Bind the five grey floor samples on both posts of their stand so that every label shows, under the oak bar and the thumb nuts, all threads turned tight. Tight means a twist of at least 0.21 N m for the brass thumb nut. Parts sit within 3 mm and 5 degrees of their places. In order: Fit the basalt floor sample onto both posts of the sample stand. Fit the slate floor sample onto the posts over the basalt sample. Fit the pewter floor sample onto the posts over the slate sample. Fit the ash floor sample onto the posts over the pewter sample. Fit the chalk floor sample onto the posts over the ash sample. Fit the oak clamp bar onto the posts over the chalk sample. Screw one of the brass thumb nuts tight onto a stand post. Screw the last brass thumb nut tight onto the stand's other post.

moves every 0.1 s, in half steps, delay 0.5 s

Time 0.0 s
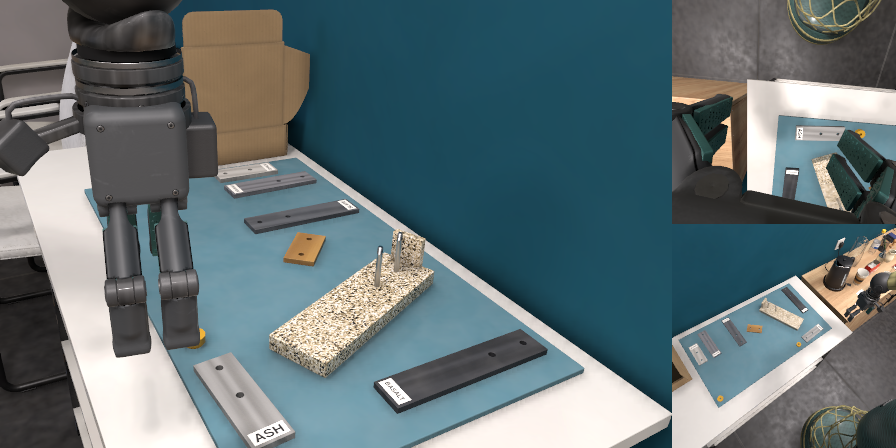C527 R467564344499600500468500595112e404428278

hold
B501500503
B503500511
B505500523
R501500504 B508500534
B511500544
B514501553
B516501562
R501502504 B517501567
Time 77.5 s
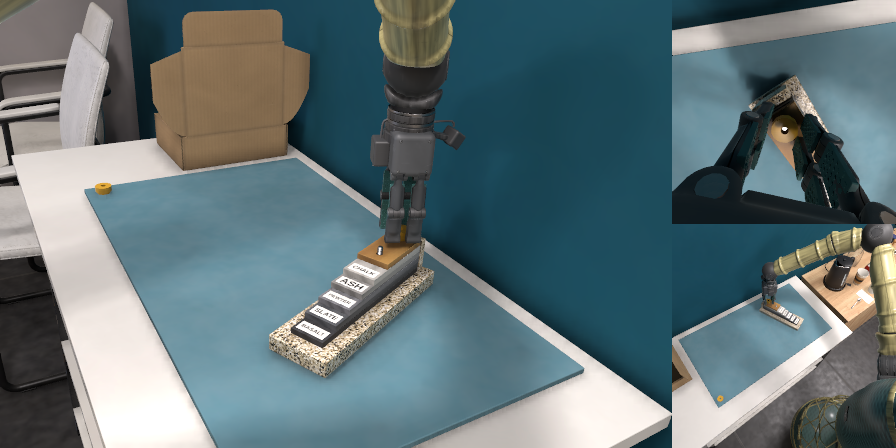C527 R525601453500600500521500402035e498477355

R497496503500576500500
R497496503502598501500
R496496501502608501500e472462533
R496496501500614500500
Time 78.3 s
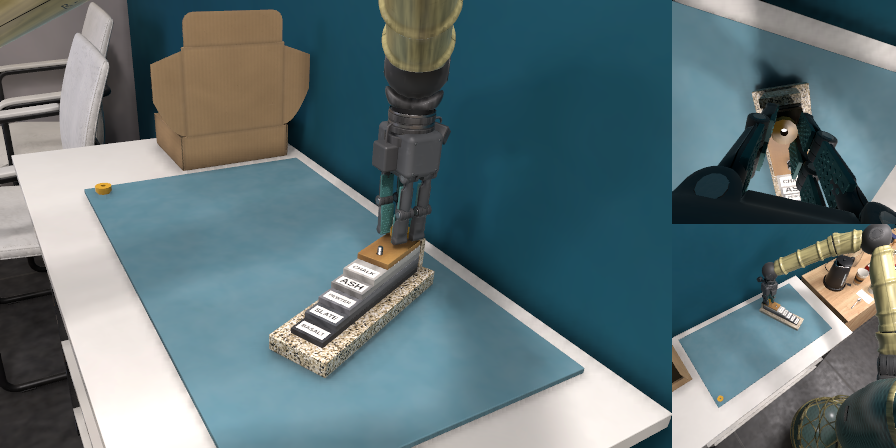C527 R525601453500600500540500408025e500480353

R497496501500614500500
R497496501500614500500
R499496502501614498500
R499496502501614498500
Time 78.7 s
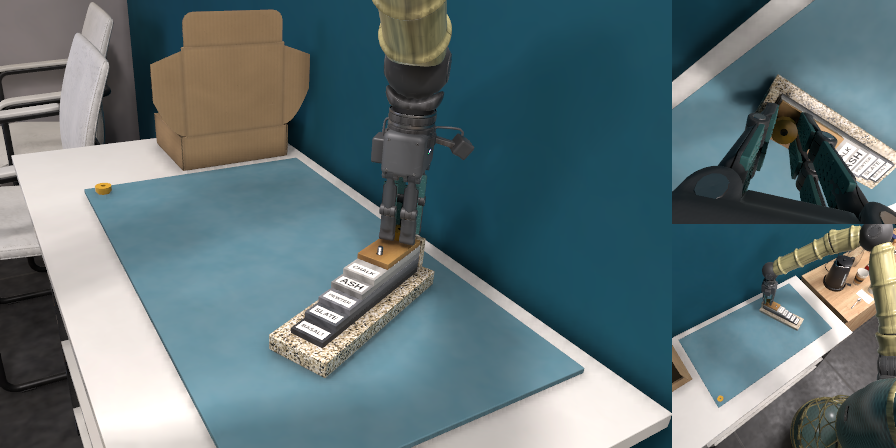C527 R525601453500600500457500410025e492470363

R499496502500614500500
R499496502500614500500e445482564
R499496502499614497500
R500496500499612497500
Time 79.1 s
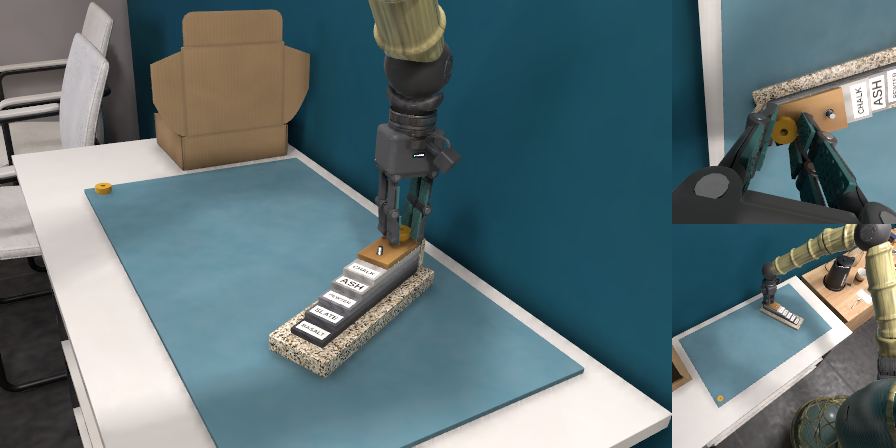C527 R525601453500600500403500475025e482462375

R500496500501612498500
R500496500501614498500
R500496500501614498500e442506561
R498496499499612497500
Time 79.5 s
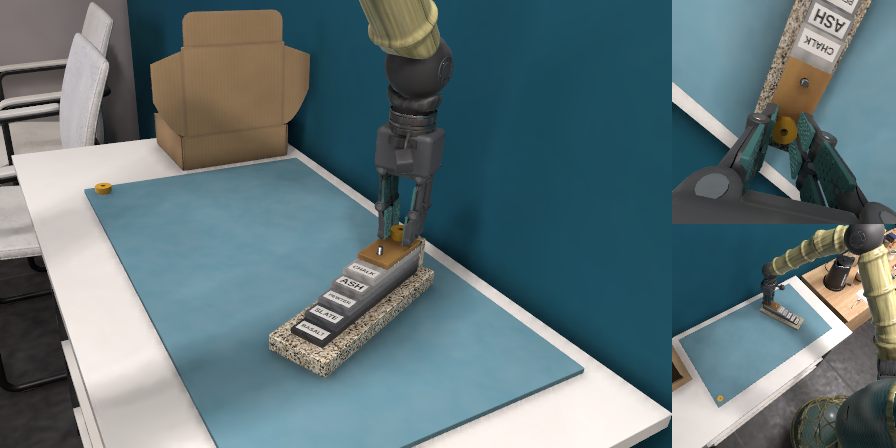C527 R525602453499600500418499558025e470458389

R499496497501612498500
R499496497501614498500
R499496497499614497500
R496496499499612497500
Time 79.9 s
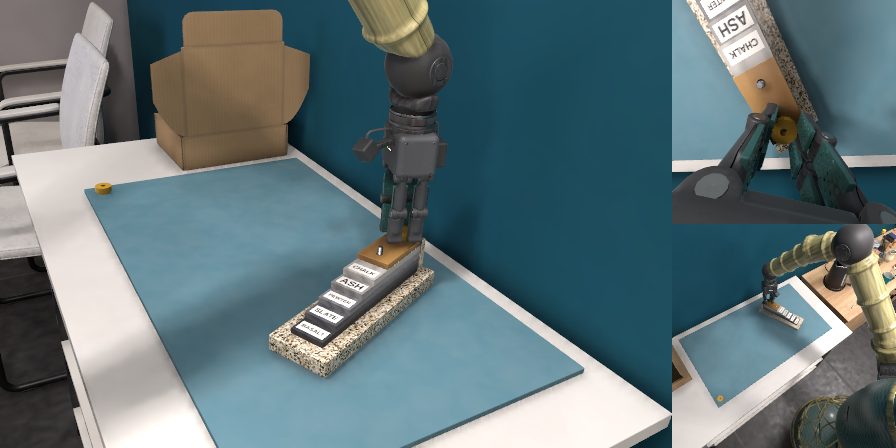C527 R525602453500600500491500600025e458457404

R496496499499594497500
R497496497499572497500
R497496497501544498500
hold
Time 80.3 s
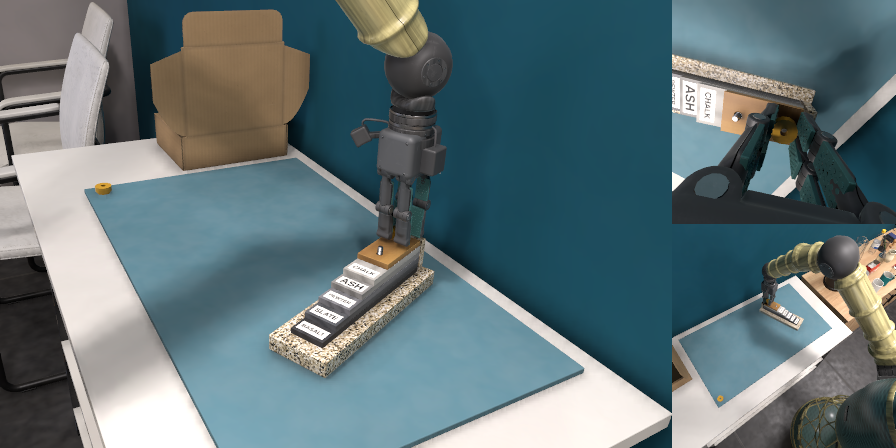C527 R525602454499600501569500572025e446460417

hold
R498498499500500500500
hold
hold
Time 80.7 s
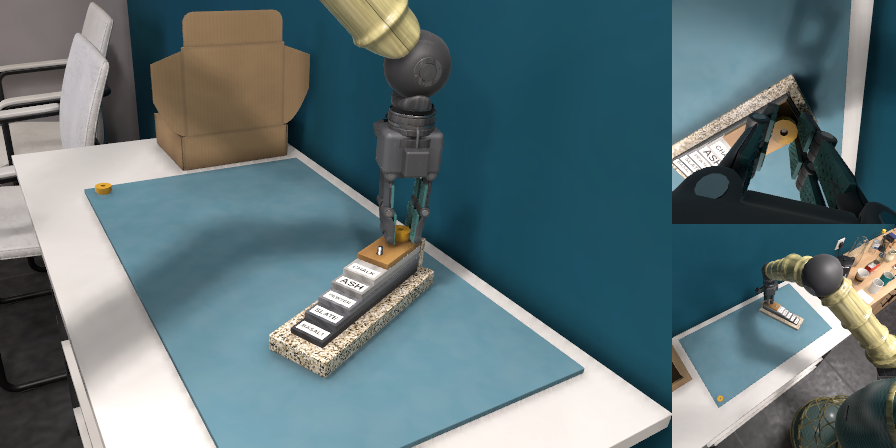C527 R524602454500600500600500509025e436466429

hold
R498498499500494500510
R498498499498472499500
R496496499498446499500
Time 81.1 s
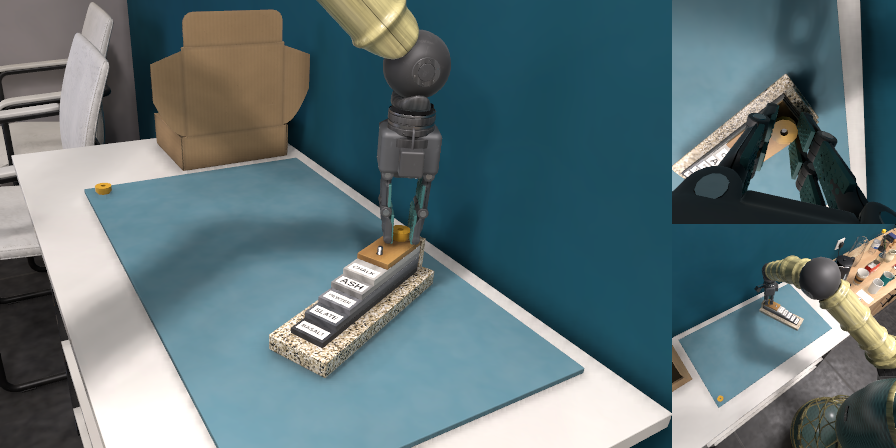C527 R524602454500600500600500501025e435467430

R499498497500418500500
R503498499499396502500
R503500499497388501500
R500500500499386502500
R499498502500386500500
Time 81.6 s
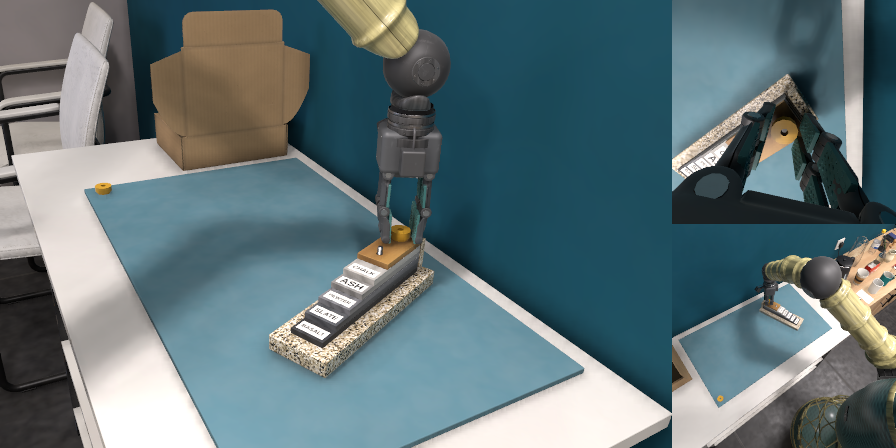C527 R524602454500600500600500510035e436466429

R502496501500388500500
R500498500499388502500
R499500502499388502500
R499500502500386500500
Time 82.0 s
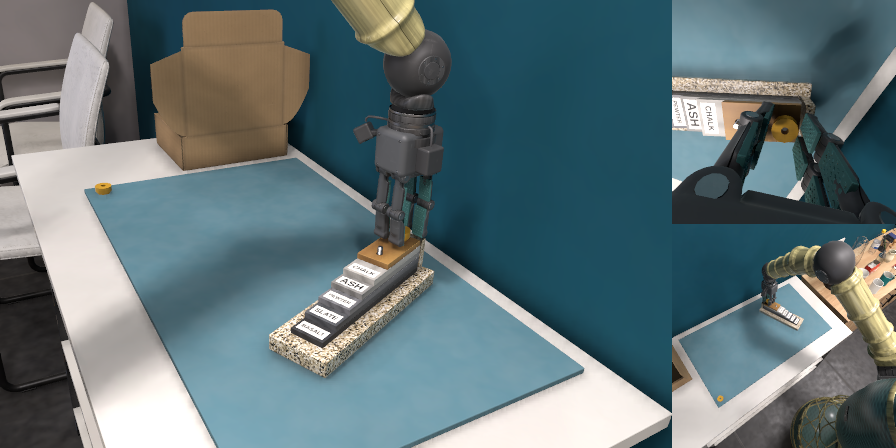C527 R525602453500600500568500573035e445460418

R497498501500388500500
R497498501500388500500
R497500501500388500500
R497500501498388499500
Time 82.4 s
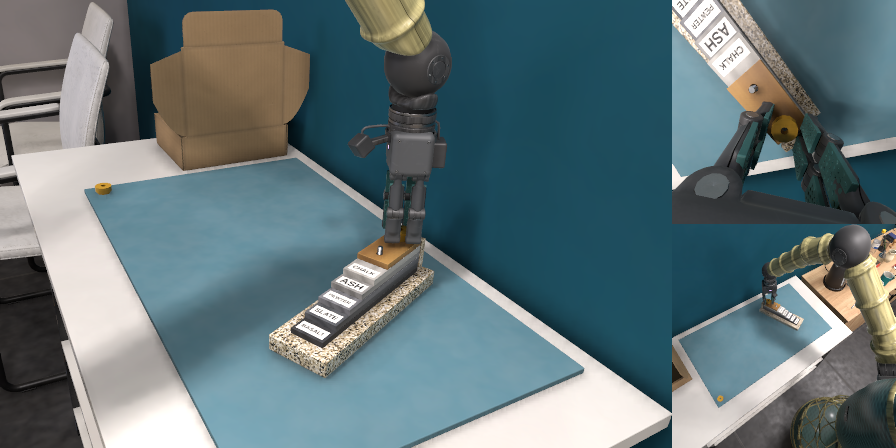C527 R525601453500600500488500599035e458457403

R498500499498388499500
R497498501499386502500
R498498499499388502500
R498500499500388500500
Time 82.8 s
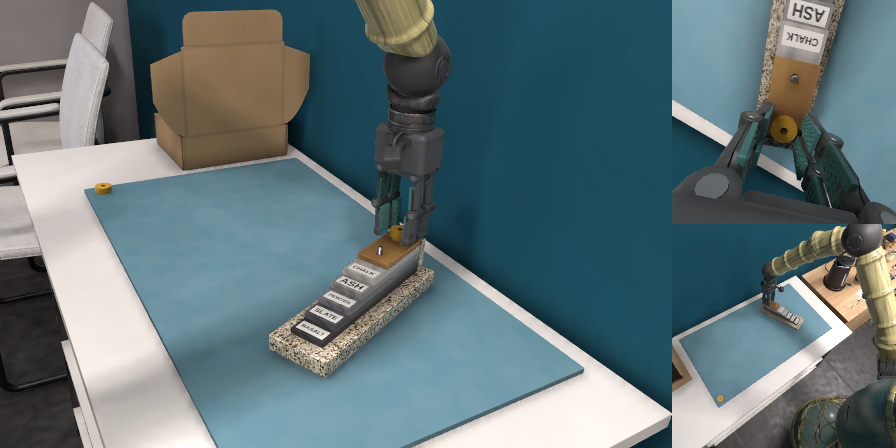C527 R525601454500600500417500555035e470458389

R498500499500388500500
R498500499500388500500
R498500499500388500500e547546446
R496500499500386500500
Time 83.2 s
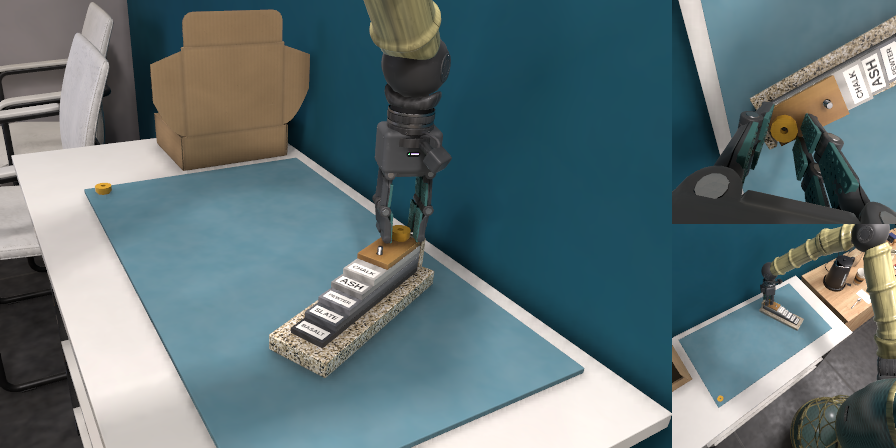C527 R525601454500600500404500473035e481462376

R498500499500386500500
R498498499498390499500
R499498497498394499500e530544466
R499500497499410502500
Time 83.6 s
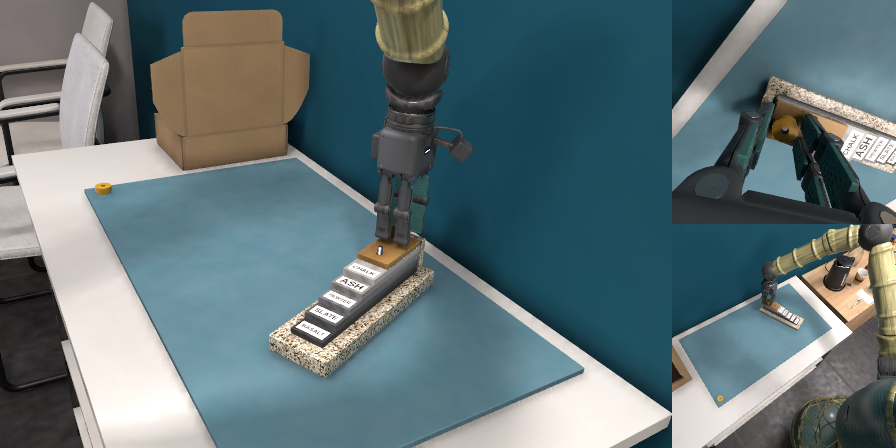C527 R525601453500600500457500409035e492470363

R499502497499434502500
R497500501500484500500
R497496503501536498480
R497496501500576500500
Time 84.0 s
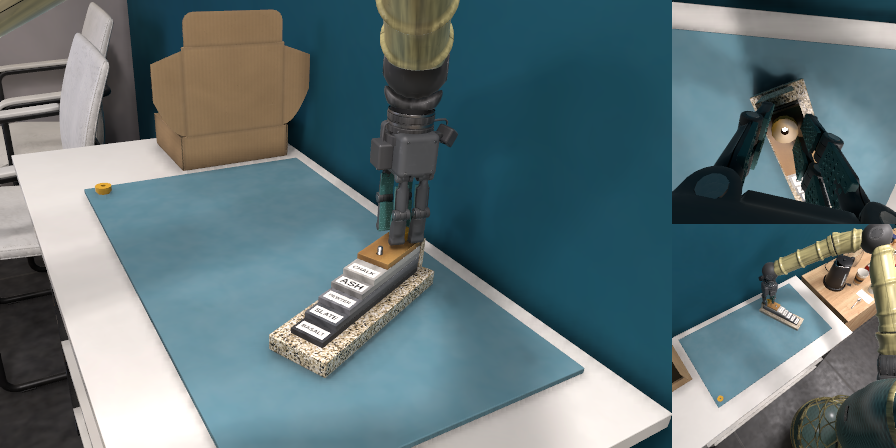C527 R525601453501600500541500409035e500479354

R497498501500598500500e479466527
R497500501500608500500
R497500501500612500500
R497500501500614500500
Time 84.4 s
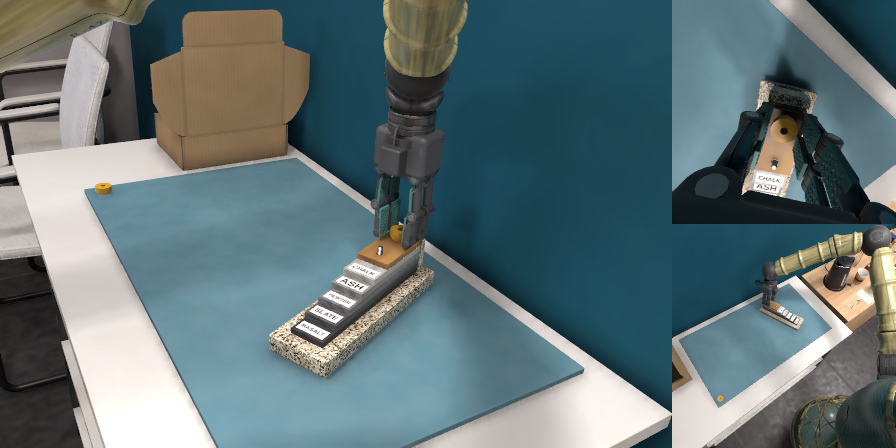C527 R525601452500600500577500436035e503485349

R497500501500614500500
R497500501501614498500e456458551
R499500502501614498500
R499500502500614500500
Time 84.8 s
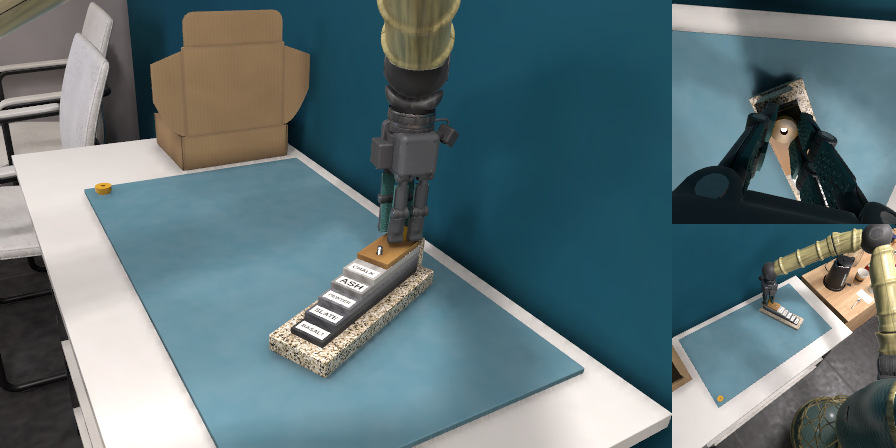C527 R525601453500600500519500402025e499478355

R499500502500614500500
R499500502498612499500
R499500502498612499500
R499500502499614497500
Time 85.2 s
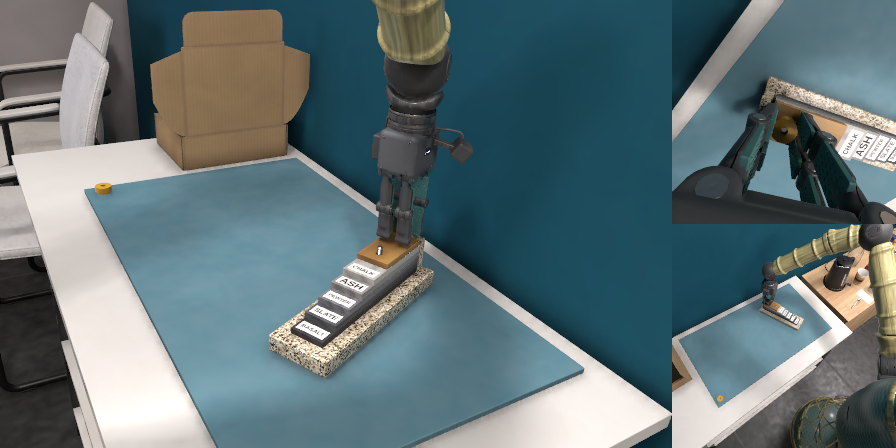C527 R525601453500600500438500422025e490468365

R500500500501614498500
R500500500501612498500
R500500500499612497500
R500500500498614499500
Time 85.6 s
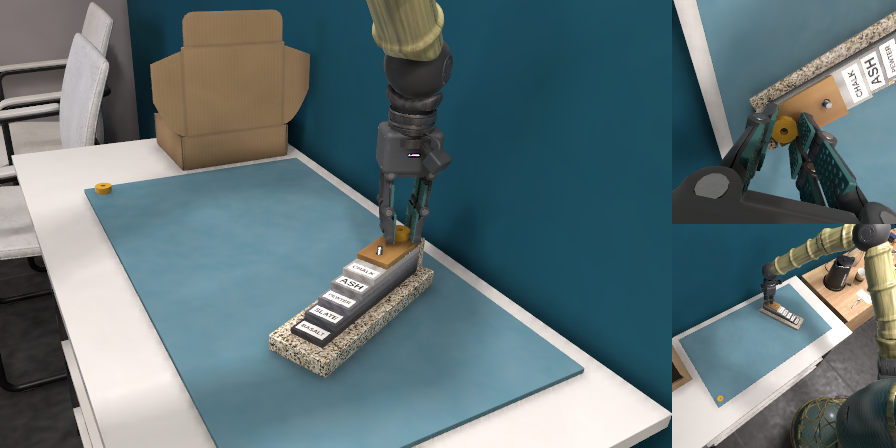C527 R525601453499600500400499496025e479461378

R500500500498614499500
R501500498499612497500e443508564
R501500498499612497500
R501500498499612497500
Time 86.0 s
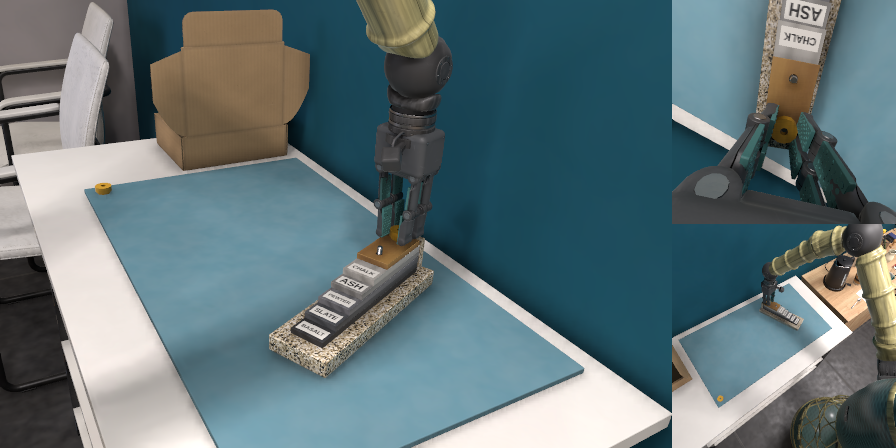C527 R525602453500600501432499574025e467457392

R499500497499612497500
R499500497499614497500
R499500497499612497500
R499500497499594497500
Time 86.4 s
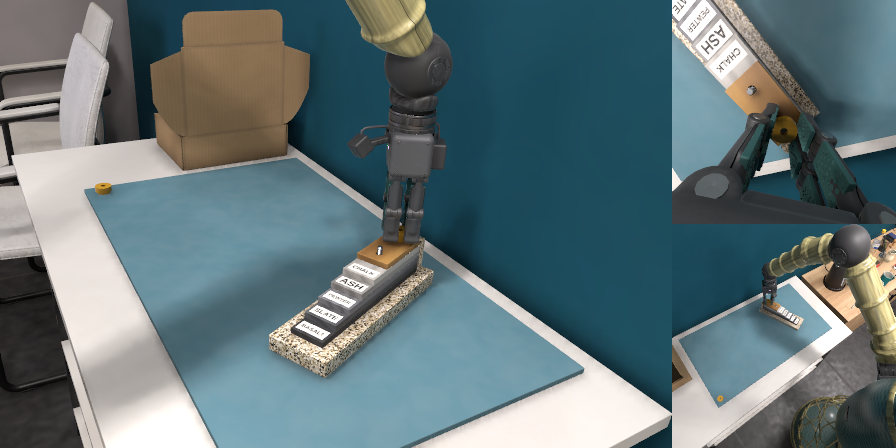C527 R524602454500600501512499599025e455457406

R499500497501574498500
R499500497500544500500
R499498497498516499500
hold
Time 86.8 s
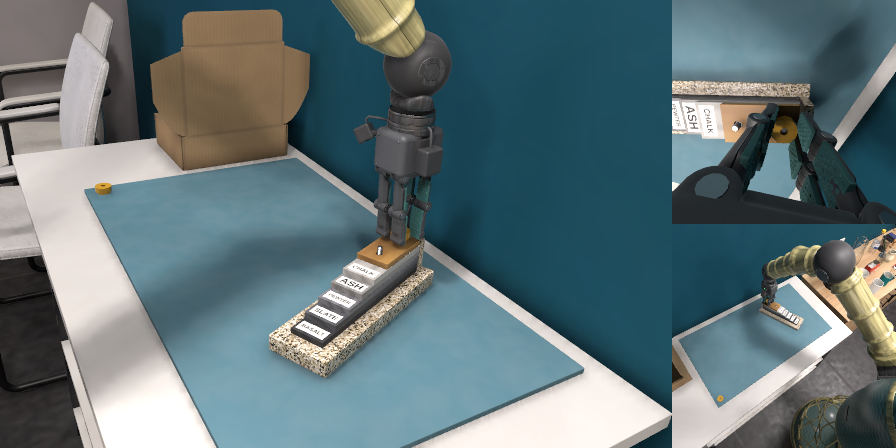C527 R524602454500600501583500555025e443462420

hold
R499500497500472500510
R499500497498442499500
R499500497498416499500
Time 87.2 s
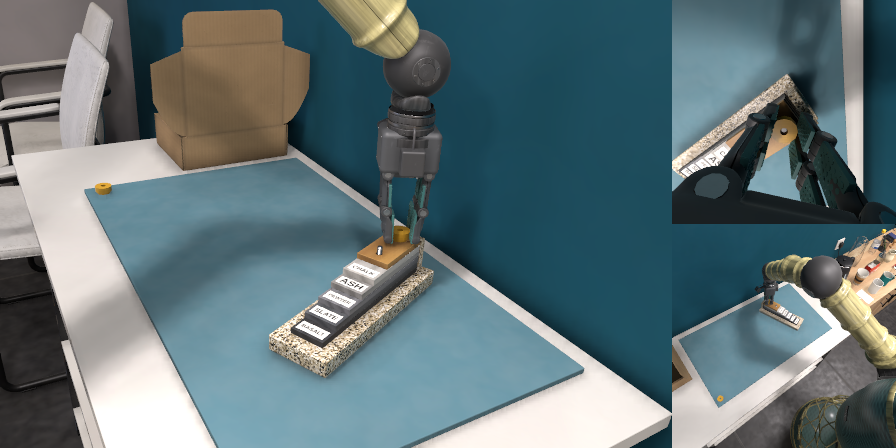C527 R524602454500600501600500503025e436467429

R500498500499396502500
R500498500499388502500
R502498501500386500500
R501498503500386500500
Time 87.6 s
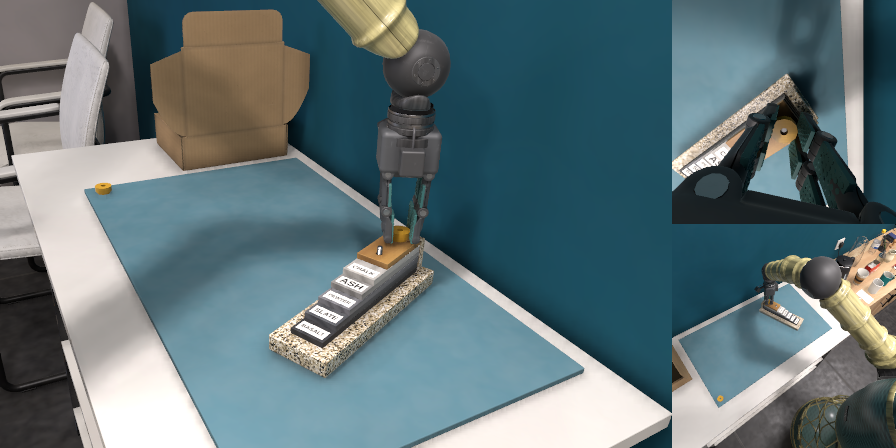C527 R524602454500600500600500509025e436466428

R499498502499388502500
R500500500499388502500
R499500502500388500500
R499498502500388500500
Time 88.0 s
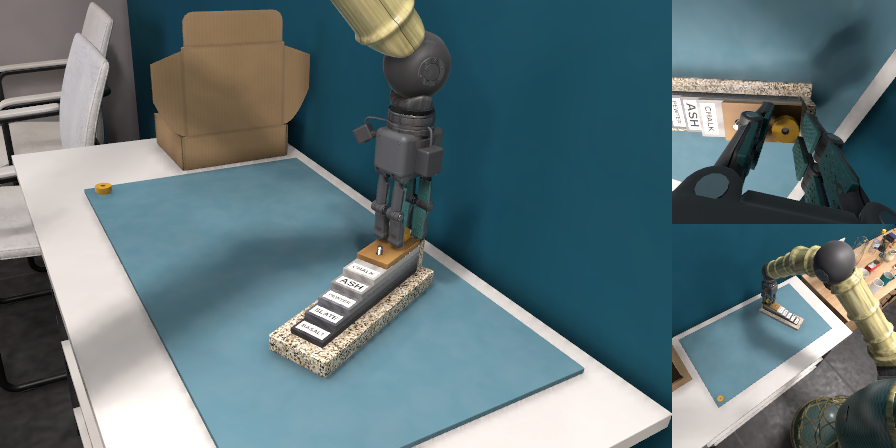C527 R524602453500600500568500573035e446460417

R497498501500386500500
R497500501500388500500
R497500501498388499500
R497498501498386499500
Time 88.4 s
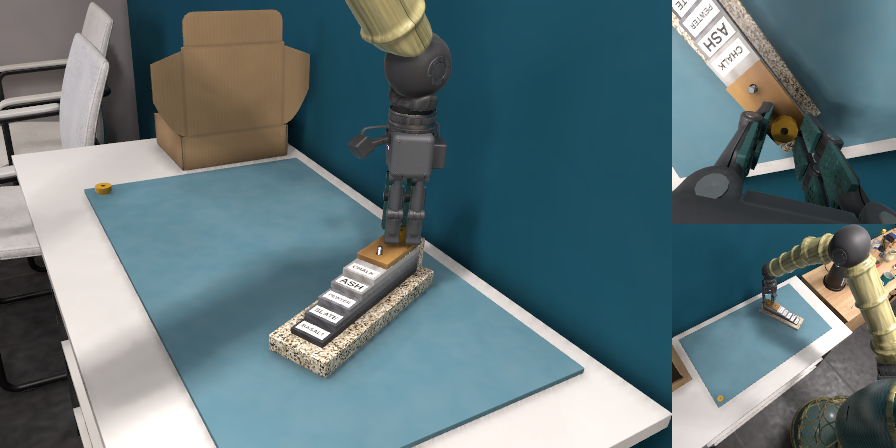C527 R525602453500600500488500599035e458457403

R497498501499386502500
R498498499499388502500
R501500498500388500500
R498500499500388500500e554536438
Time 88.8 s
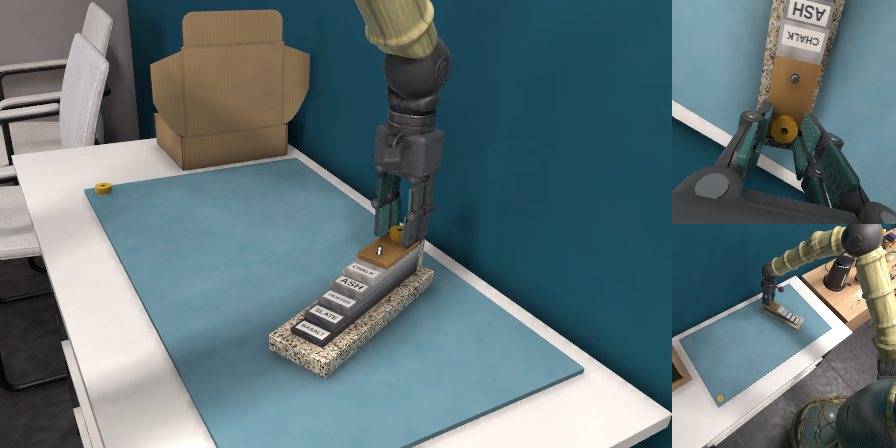C527 R525602454500600500417500556035e470458389

R496500501500388500500
R496500499500388500500
R498500499500388500500
R498498499500388500500
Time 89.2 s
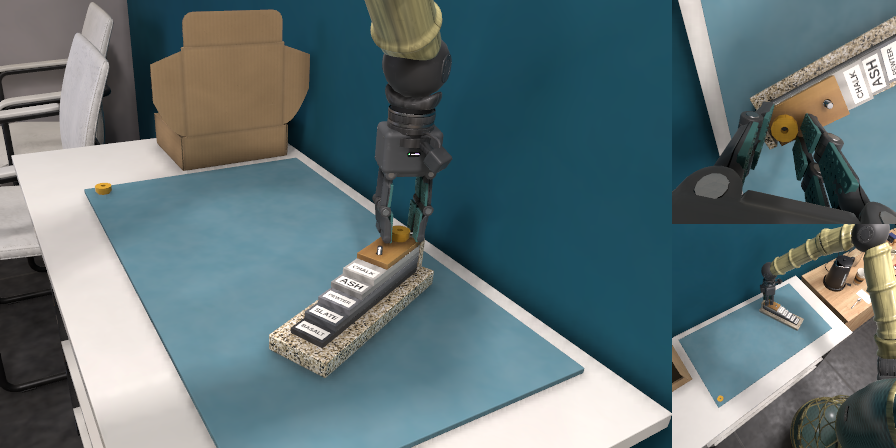C527 R525601454500600500404500473035e482463376

R499498497498388499500e540548454
R499500497498388499500
R498500499499392502500
R498500499499410502500
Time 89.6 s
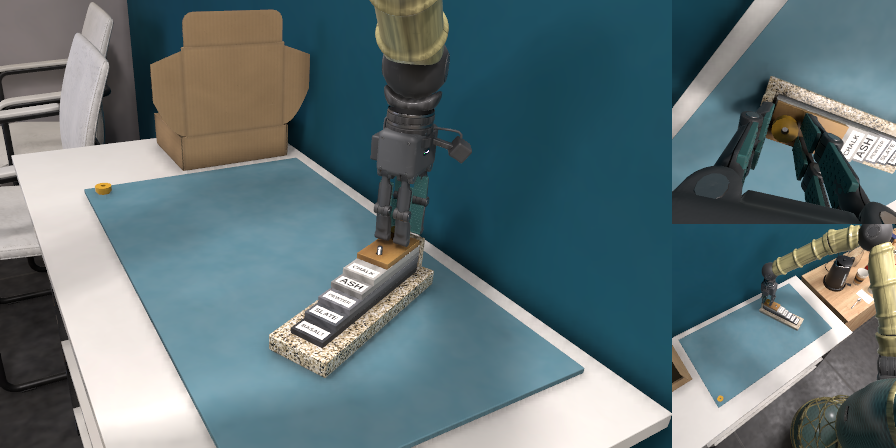C527 R525601453500600500458500409035e492471363

R498500499500434500500
R498498499500484500500
R497498501500536500480e494490506
R497498501500576500500
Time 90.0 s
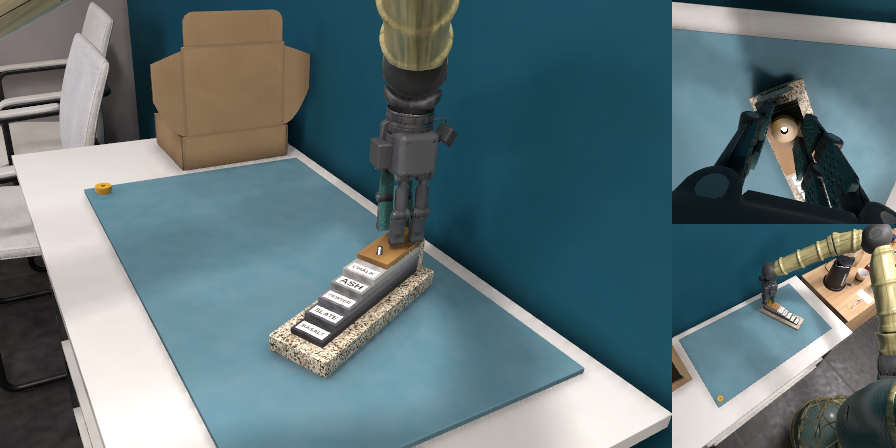C527 R525601453501600500541500409035e501480353

R499498502501598498500
R497498501500608500500
R497498501500612500500e469460538
R497498501500614500500
